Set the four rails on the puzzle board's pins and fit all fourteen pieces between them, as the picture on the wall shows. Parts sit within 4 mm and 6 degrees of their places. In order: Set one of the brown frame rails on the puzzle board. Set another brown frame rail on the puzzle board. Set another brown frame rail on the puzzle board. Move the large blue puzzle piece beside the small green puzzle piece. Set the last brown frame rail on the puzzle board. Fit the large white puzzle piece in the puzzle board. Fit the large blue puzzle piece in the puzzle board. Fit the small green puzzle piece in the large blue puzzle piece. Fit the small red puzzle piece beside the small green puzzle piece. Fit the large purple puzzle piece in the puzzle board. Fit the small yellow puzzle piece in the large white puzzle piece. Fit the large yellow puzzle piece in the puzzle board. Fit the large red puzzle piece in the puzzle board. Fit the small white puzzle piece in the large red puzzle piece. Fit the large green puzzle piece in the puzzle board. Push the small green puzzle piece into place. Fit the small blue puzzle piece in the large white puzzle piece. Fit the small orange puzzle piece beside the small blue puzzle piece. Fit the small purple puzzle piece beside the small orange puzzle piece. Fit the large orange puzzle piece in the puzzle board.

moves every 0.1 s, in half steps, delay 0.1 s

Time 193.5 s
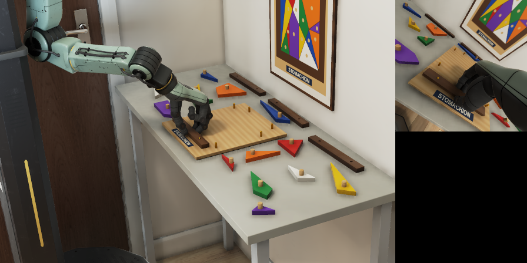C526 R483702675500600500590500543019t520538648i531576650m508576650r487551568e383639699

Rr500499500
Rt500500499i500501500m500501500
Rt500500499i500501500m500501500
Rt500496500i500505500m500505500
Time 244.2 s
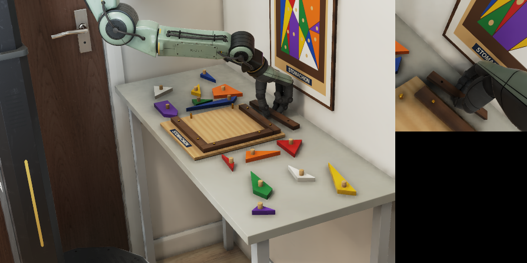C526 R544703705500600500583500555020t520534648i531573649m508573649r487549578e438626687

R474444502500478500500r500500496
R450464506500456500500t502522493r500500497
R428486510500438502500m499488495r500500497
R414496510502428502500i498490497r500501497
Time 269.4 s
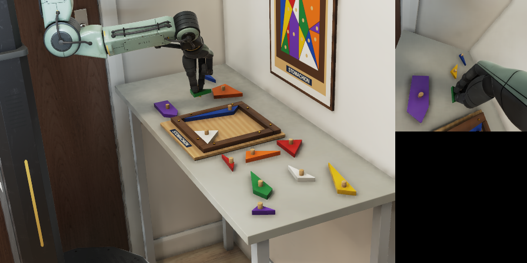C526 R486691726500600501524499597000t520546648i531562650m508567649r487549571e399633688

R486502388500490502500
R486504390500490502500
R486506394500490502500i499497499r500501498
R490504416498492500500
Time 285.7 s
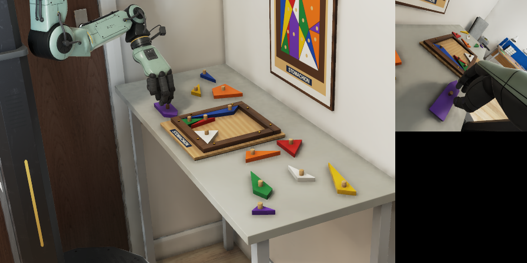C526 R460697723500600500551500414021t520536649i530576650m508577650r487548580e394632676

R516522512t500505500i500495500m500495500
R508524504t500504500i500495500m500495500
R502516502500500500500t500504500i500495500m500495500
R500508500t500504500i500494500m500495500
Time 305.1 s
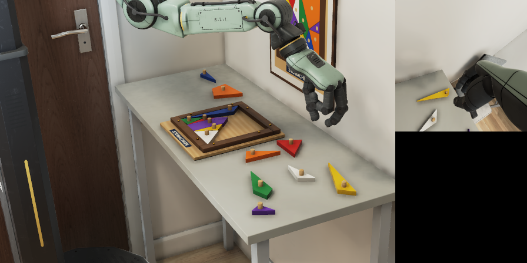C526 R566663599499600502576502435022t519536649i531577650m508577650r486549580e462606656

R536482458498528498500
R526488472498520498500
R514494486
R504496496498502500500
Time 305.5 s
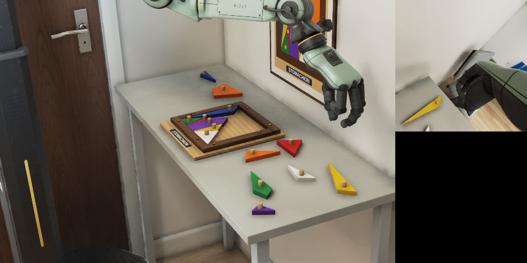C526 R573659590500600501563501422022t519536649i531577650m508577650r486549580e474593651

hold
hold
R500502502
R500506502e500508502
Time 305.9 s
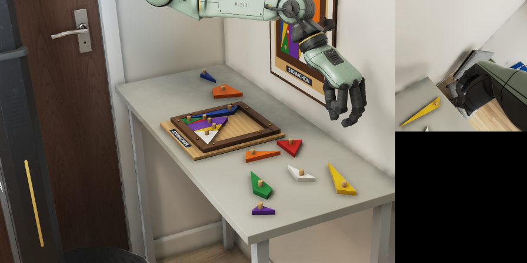C526 R573659590500600500563500422022t519536649i531577650m508577650r486549580e475592650

R500518500e500518500
R500530500e500530500
R500540500e502536500
R500550500e502536500
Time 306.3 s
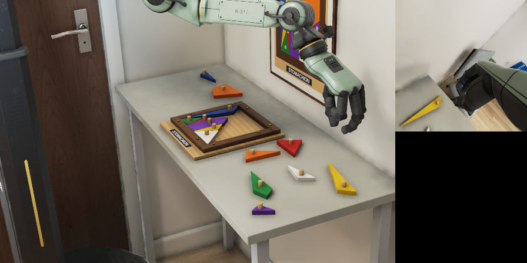C526 R573665590500600500563500422022t519536649i531577650m508577650r486549580e475595650

R500546500e502536500
R500538500e500538500
R500536500e500540500
R500536500e500542502
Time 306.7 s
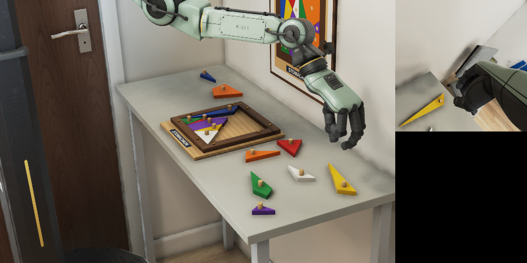C526 R573675590500600500563500422022t519536649i531577650m508577650r486549580e475603650

R500540500e500542500
R500542502e500542500
R500540502e500542502
R500540500e500540500
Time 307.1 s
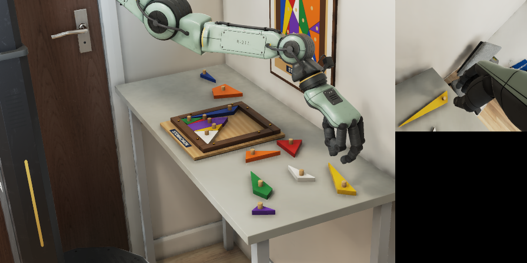C526 R573683590500600500563500422022t519536649i531577650m508577650r486549580e475613650

R498540500e500540500
R498536500e500540500
R500536500e500538500
R500534500e500538500
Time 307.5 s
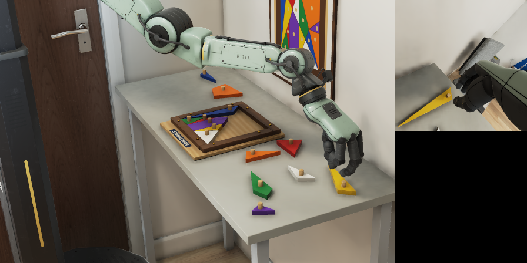C526 R573692590500600500563500422022t519536649i531577650m508577650r486549580e475622650

R500526500e500540502
R500514500e500528502
hold
hold
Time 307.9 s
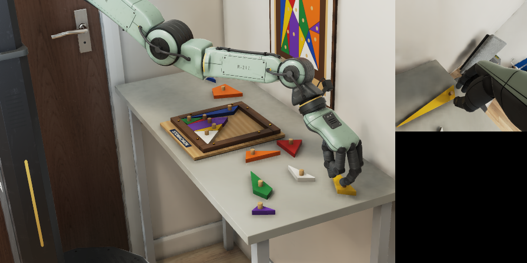C526 R573697590500600500563500422022t519536649i531577650m508577650r486549580e475629650

hold
hold
R502502502t500501500i500499500
R510508510t500505500i500495500m500497500
R518514516t500506500i500494500m500496500
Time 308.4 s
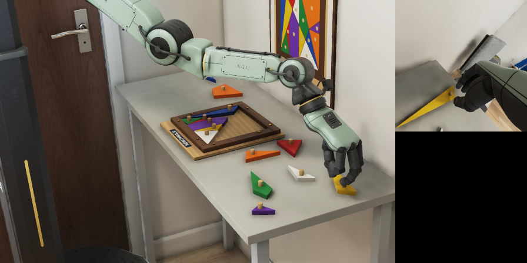C526 R573697590500600500563500422021t519536649i531577650m508577650r486549580e475629650

R514520512498500502500t500506500i500494500m500496500
R508524506t500505500i500494500m500495500
R502518502t500505500i500494500m500495500
R500510500t500505499i500494499m500495500
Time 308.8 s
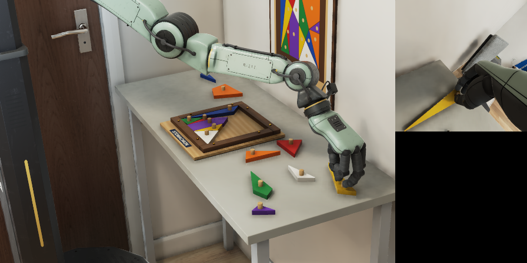C526 R576701593499600500563500422009t519543649i531570650m508572650r486549580e479624651

Rt500505499i500494499m500495500
Rt500501499i500498499m499500500
Rt501505499i499498499m500499499r500500499
Rt501509497i499497499m500497498r500500496
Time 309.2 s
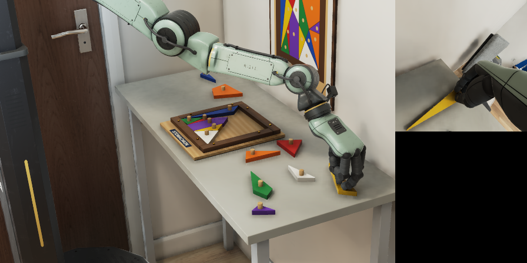C526 R576702593499600500563500422003t519545649i531565650m508568650r486549580e479623651

hold
Rr500500496
R500498500t501506498r500500497
R500482500r500500497
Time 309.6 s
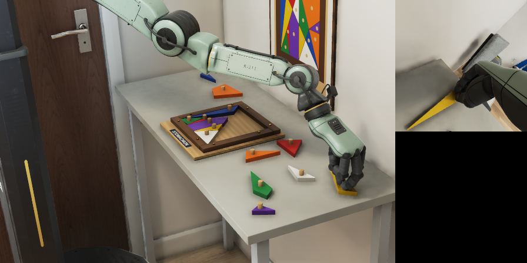C526 R576703593499600500563500422001t519547648i531565650m508568650r486549576e479624651

R498462502r500501497
R494452510500496500500r500501497
R486452522500492500500
R480464534502486500500r500501497
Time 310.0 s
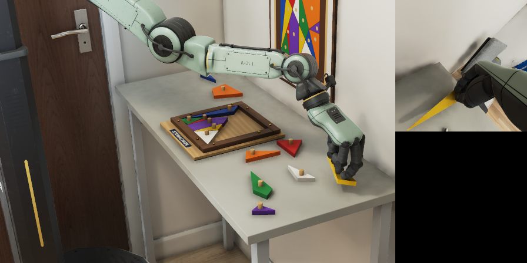C526 R575694594500600500564500423001t519547648i531565650m508568650r486550572e476628652

R470484550502480500500
R464496560500476500500
R458500568502472502500r500501498
R452500578502468502500
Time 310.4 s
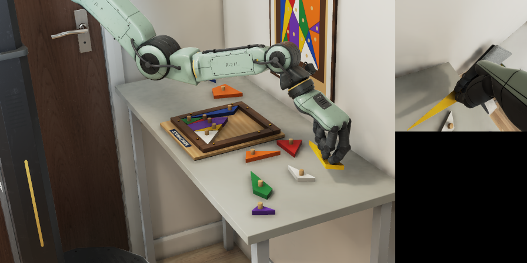C526 R568691606500600499575500434001t519547648i531565650m508568650r486551569e466642658

R448502586502466500500
R442502594502462500500
R438502602502458502500
R436502606504456502500
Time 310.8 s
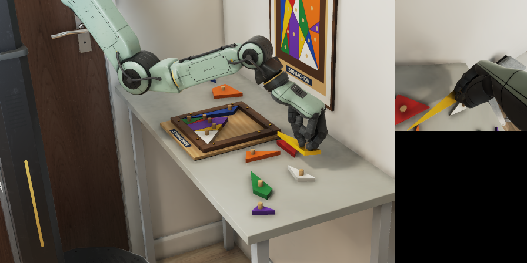C526 R558690622501600500589499454001t519547648i531565650m508568650r486551568e452654666

R436502606504456502500
R436502604504456502500
R438502606504456502500
R438502606504456500500
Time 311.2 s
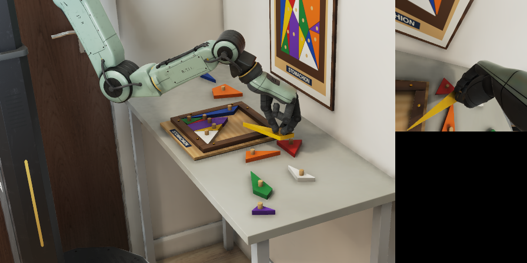C526 R541690648500600501599500489001t519547648i531565650m508568650r486551568e438663674

R436502606504456500500
R436502606502456502500
R438502604502458502500
R438504604504458502500
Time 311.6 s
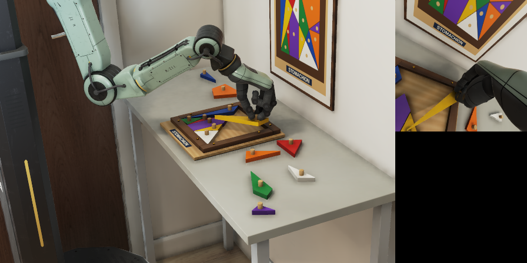C526 R527690672500600501597500522001t519547648i531565650m508568650r486551568e425668681

R438504604504458500500
R442504598504460500500
R450504584504464502500
R466504558504476502500
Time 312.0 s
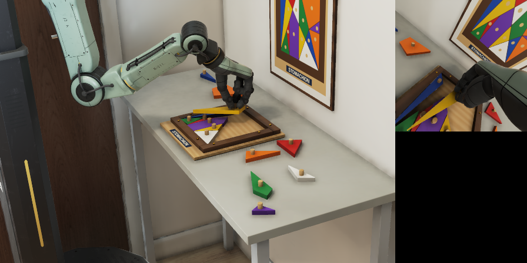C526 R514691693500600502586499551001t519547648i531565650m508568650r486551568e414670686

R482504532502486500500
R492504514
R498502504502498502500
Rm499496498
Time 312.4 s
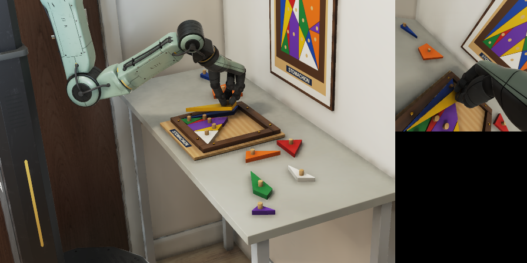C526 R509691700500600503581499559001t519547648i531565650m508568650r486551568e411670687

hold
R500502500
R500506502
R498512504498498498500
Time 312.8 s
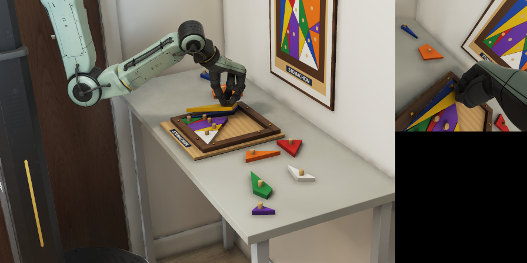C526 R510692700499600503581499559000t519547648i531565650m507568649r486551568e411670687

R498518504
R500518502500500500500
R500510500
hold
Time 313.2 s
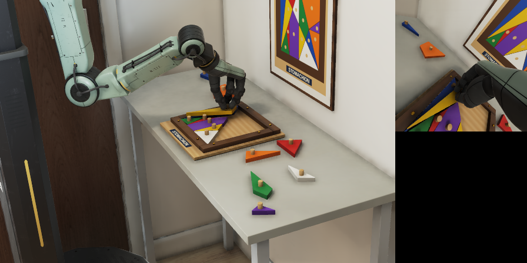C526 R509695700500600503580499559000t519547648i531565650m507568649r486551568e409670687

Ri499496499
hold
R500500500
R502500500498498500500
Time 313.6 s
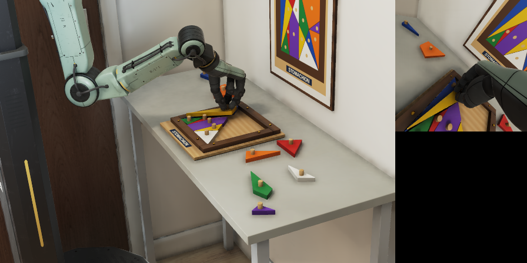C526 R509695700500600503581499559000t519547648i531564650m507568649r486551568e409670687

R502502500498496500500
R500506500
R500510498
R500510500
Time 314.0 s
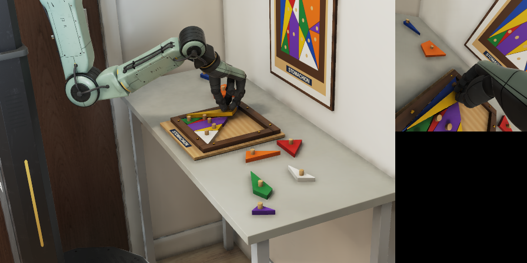C526 R510696700499600502579499561000t519547648i531564650m507567649r486551568e410670687

R500510500
R500512500t500505499i499496498
R498512500
R494508498
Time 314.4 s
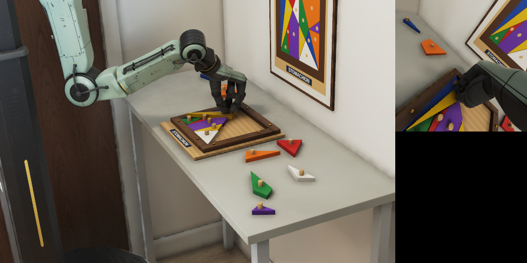C526 R510699700499600502580499561000t520548648i531563650m507568649r486551568e409670688

R488506498
R486506498
R502500502
R506502504
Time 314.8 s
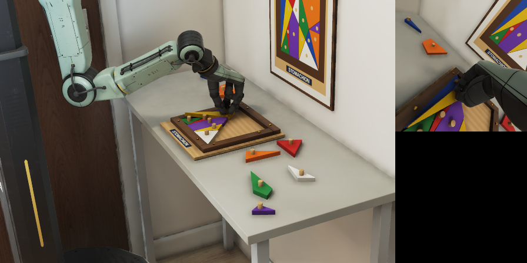C526 R508699699500600502580499560000t520549648i531563649m507569650r486551568e407670688

R504504502t499503499m501494497
Ri499498499m501496498
hold
hold
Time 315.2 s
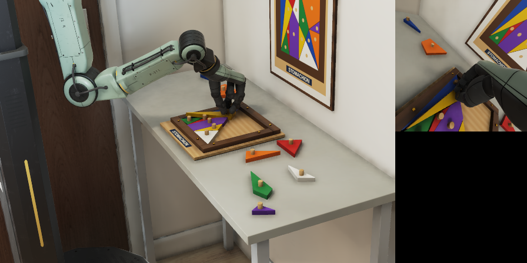C526 R509699700499600502580499561000t520548648i531563649m508569650r486551568e408670688

R500498502
R498490502
R500486502t499502499
R500486500i499499500m500497499r500500501
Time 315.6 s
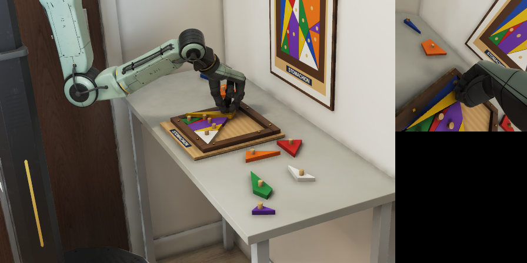C526 R509697700499600502580499561000t520548648i531563649m508569649r486551568e409670688

R500490500r500499502
hold
R500498500r500499502
hold
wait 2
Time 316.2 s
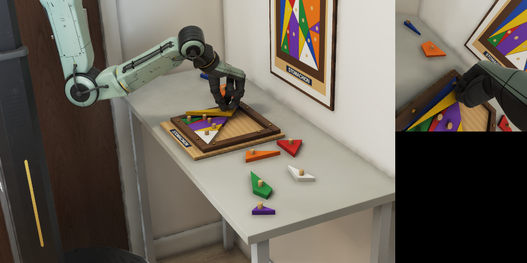C526 R509696700500600502579499561000t519547648i530563650m508569650r486550570e409670687

R502498502500502498500
R502496504498504498500
hold
hold
Rm500496498
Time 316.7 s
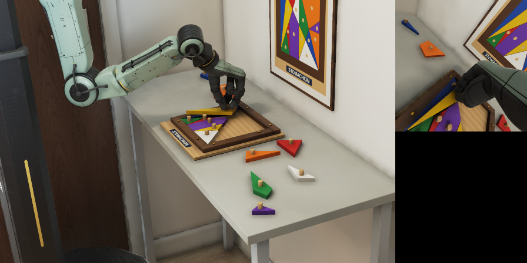C526 R509695700501600501581499559000t519547648i530563650m508569650r486550570e409670688

hold
Rr500500499
hold
hold
R498502502
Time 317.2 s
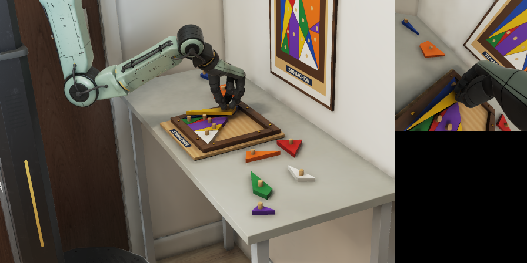C526 R509695700501600501581499559000t519547648i530563649m508568649r486550570e409670688

R498504502500498502500
R500506500
R500510500
R500512500
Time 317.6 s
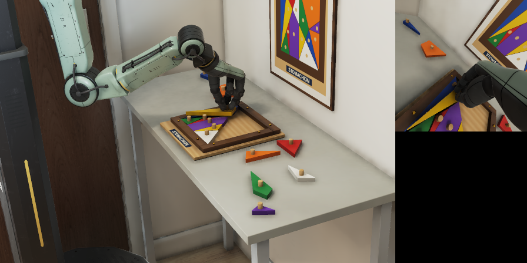C526 R509696701500600501580500560000t519547648i530563649m508568649r486550569e409670688

R500512500
R498514502t499505499r500501500
R500500502t499506498m500496499r500501499
Ri500501500
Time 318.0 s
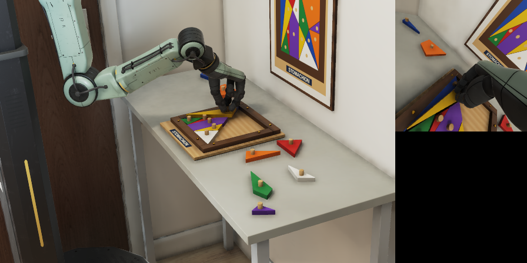C526 R509697700500600501580499560000t519546648i530562649m508567649r486550569e408670688

R500502500r500501498
R498500500500500500500
hold
hold
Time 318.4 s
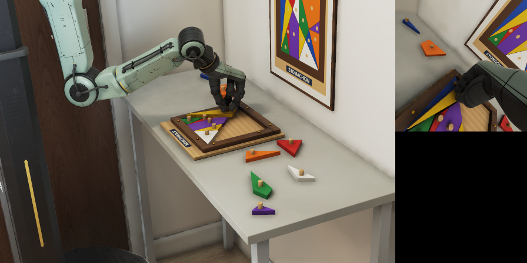C526 R509697701500600501580499560000t519547648i530563649m508568649r486552568e408670688

R500498500t500503499m500497498r500500501
R500494500r500499502
R500494500
R500494500m500497499r500499502
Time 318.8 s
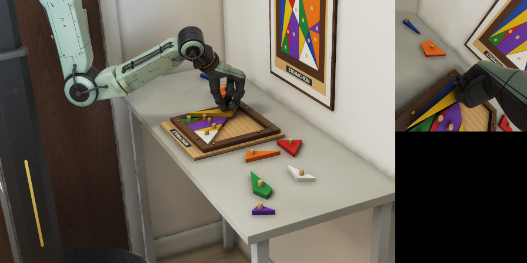C526 R509696701500600501580499560000t519547648i530563649m508568649r486552568e409670688

R500494500
hold
hold
hold
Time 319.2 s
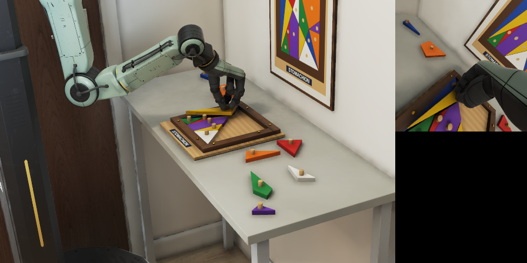C526 R509695701500600501580500560000t519547648i530563649m508569649r486551570e409670688

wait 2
R500504498500498500500
R502508496500496498500
R502508496
R502506500
R502502502498502500500
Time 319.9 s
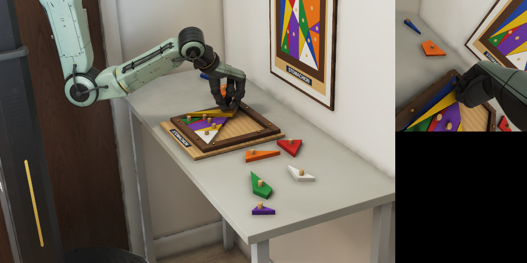C526 R509697700501600501579499561000t519547648i530563649m508569649r486551570e409670688

R500500504498504500500i500500501
R498500504500504500500
R498500502500500500500
R498500502
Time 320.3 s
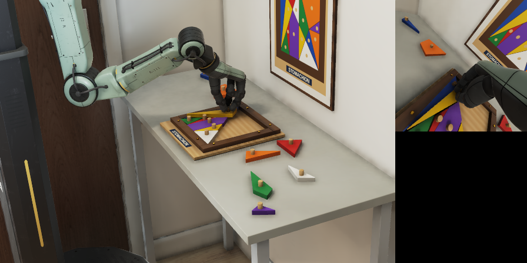C526 R510697701501600500580499560000t519547648i531563650m508569649r486551570e408670688

R498500502500496500500i500500499
R496500500
hold
R496500498502502500500
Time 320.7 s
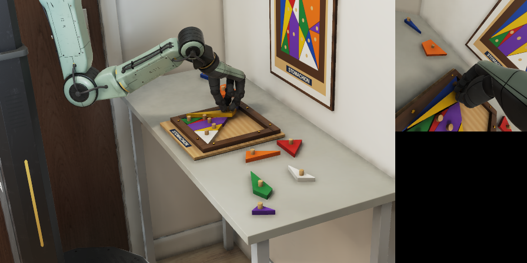C526 R509697701501600500579499561000t519547648i531563650m508569649r486551570e408670688

R498502498502504500500
R500502498500504502500
R502500498500500502500
R504500498500496500500
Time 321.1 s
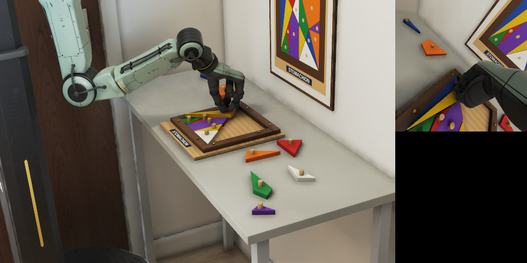C526 R509697700500600501580499559000t519547648i531564649m508569649r486551570e407670688

R504500498
R502500500500498500500
R500502502500500500500
R498504502
